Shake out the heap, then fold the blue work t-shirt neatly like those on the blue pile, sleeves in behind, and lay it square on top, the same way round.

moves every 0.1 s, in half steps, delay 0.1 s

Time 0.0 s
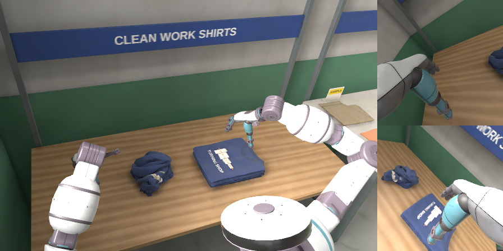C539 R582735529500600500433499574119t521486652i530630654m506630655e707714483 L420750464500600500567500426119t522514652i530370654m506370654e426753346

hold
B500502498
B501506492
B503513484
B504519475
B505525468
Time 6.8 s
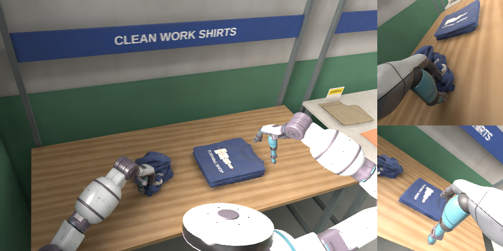C539 R609735508500600501464499593119t521486652i530630654m506630655e709714421 L474803501500600500453500412041t522472652i529412654m506411654e403785388

hold
L500504500
L500506500i501499500
L500510500498500498500
L500512500
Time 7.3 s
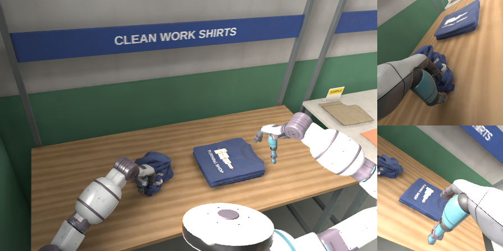C539 R609735508500600501464499593119t521486652i530630654m506630655e709714421 L474804501500600500453500412044t521474653i530409654m506410655e403785388

L500514500
L500514500
L500514500i500501500
L500516500
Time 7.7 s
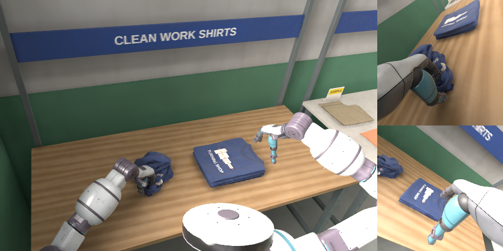C539 R609735508500600501464499593119t521486652i530630654m506630655e709714421 L474806501501600500453501412044t521474653i530409654m506410654e403786387

L500518498i499501501
L500500500500500500500
L500498500498500500500m500498501
hold
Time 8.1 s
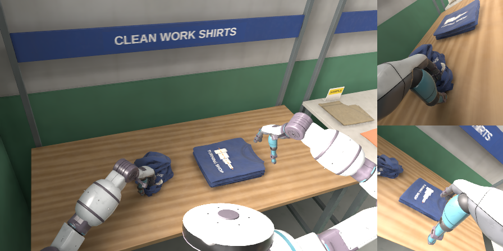C539 R609735508500600501464499593119t521486652i530630654m506630655e709714421 L474806501501600501453502412044t521474653i530410655m506410654e403787387

hold
hold
Lm500498501
Li500500499
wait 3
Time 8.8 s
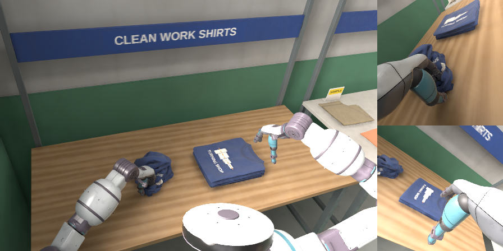C539 R609735508500600501464499593119t521486652i530630654m506630655e709714421 L474806501501600500453501412044t521474653i530409654m506410654e403786387

Li501501500
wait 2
Li500501500
Lt500499500i500502500m500501500
Lt500496500i499505500m500505500
hold
Lt500496500i500505500m500504500
L500504500498500502500t500497500i500505500m500504500
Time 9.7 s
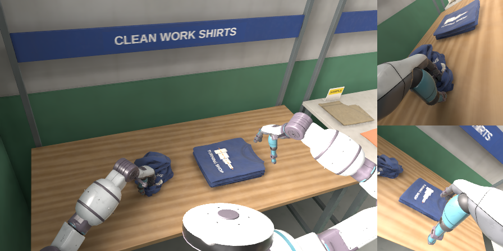C539 R609735508500600501464499593119t521486652i530630654m506630655e709714421 L474806501501600500453501412037t521471653i530413655m506414654e403786387

Lt500497500i500505500m500504500
Lt500497500i500505500m500504500
Lt500497501i500506500m500504501
L498504498t500496501i500506500m500504501
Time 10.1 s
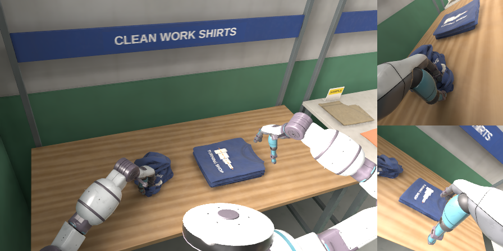C539 R609735508500600501464499593119t521486652i530630654m506630655e709714421 L474806501500600500453500412029t522468653i530418655m506418654e403786387

L498506498t500496500i500506499m500504500
Lt500493500i500507500m500505500
Lt500493499m500505500
Li500506499m500505500
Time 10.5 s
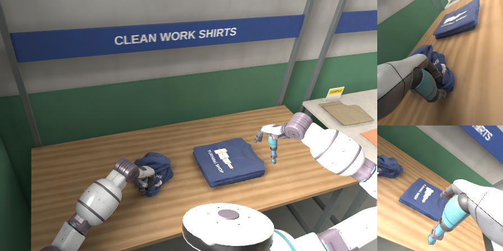C539 R609735508500600501464499593119t521486652i530630654m506630655e709714421 L474806501500600500453500412020t522464654i530423655m506423654e403786387

L498506500t500493499i500508499m500505500
Li500508499m500505500
Li500502500m500505500
Lt500499500i500501499m500506500
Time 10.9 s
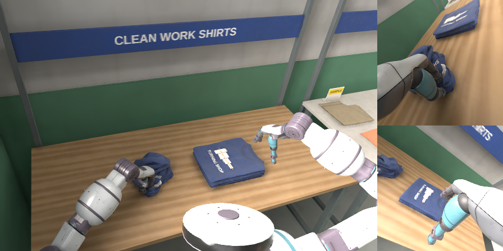C539 R609735508500600501464499593119t521486652i530630654m506630655e709714421 L474806501500600500453500412012t521460654i530427656m506428655e403786387

Lm500506500
Lt500492498i500508498m500502499
L498508500t502479494i499515496m500505497
Lt503469489i499522492m501508495
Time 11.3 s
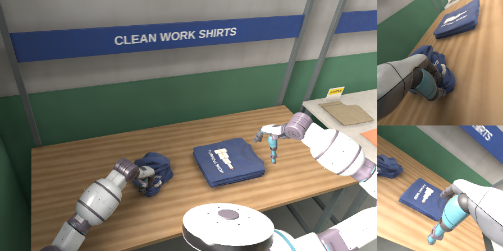C539 R609735508500600501464499593119t521486652i530630654m506630655e709714421 L474806501500600500453500412010t521460654i530429655m506431655e403786387

Lt503469488i499521491m501509496
Li499521491
hold
L500506498t503472488m500509496
Lt504471488
Li500521491
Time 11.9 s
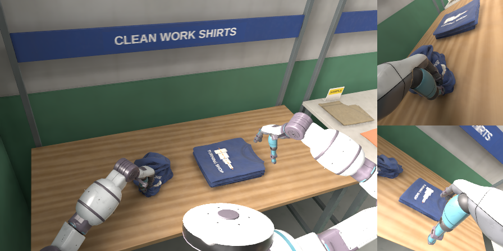C539 R609735508500600501464499593119t521486652i530630654m506630655e709714421 L474806501500600500453500412002t521455653i529432655m506432654e403786387

L498506500m501509496
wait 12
L498488500
L498470500500500498500
L496446502502498498500
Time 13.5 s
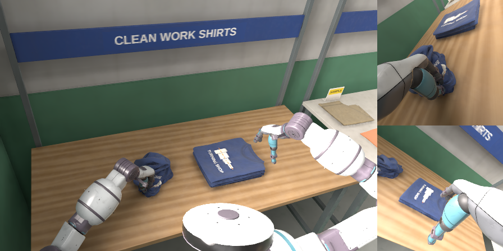C539 R609735508500600501464499593119t521486652i530630654m506630655e709714421 L474806501500600500453500412002t522455653i531433655m506432654e403786388

L496430504504496498500
L496416506
L496414506504498498500
L494416506506496498500
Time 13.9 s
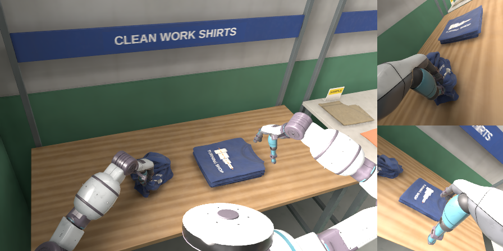C539 R609735508500600501464499593119t521486652i530630654m506630655e709714421 L473792502502600502455503411001t522455653i531433654m506432654e403781390

L493418507510494497500e493466507
L492418505512494495500
L492418505514494495500
L493418507516494495500m501510495
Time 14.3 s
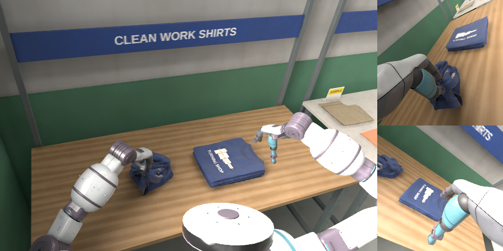C539 R609735508500600501464499593119t521486652i530630654m506630655e709714421 L472775503504600508458509410001t522454653i531433655m506432654e401775392

L491418507516494495500t503471488
L489420507515494493500
L489420509515494493500
L489418509516494495500e494474502
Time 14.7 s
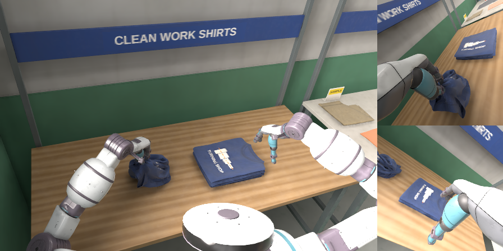C539 R609735508500600501464499593119t521486652i530630654m506630655e709714421 L471758505508598519463520409001t522454653i532433655m506432654e401771393

L489420509516494495500
L487418511516492495500
L487422511516492495500
L487430511514494495500
